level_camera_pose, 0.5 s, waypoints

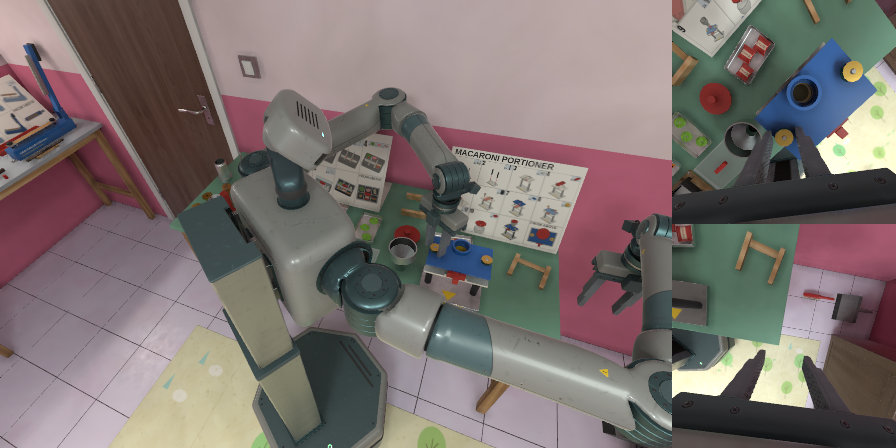R 596 790 432, 0 100 0, 93 0 -36, 63. L 239 794 638, 0 100 0, 53 0 -85, 39. Base. Camera 987, -5 73 69, 100 7 0
R649697358500600500593500464063 L560698409500600500553500415039 B500500500

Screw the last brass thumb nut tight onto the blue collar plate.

L560699409500600500553500415000
